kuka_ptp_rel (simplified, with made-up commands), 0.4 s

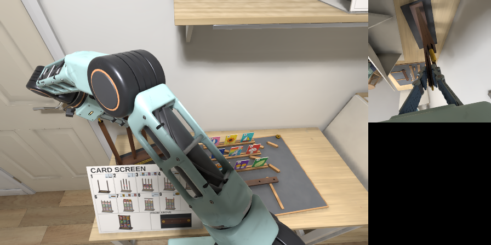R joints -42 51 16 65 -43 87 134, 505 338 327, 25 -52 -82, 93 37 5, 14. Torso joints 443. Base. Camera 1 131 830, 69 -4 -72, -5 -100 0

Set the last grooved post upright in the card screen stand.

PTP_REL {A1 -3.02, A2 7.92, A3 -1.25, A4 -13.58, A5 -0.64, A6 7.86, A7 -4.49}
GRIP(0.2)
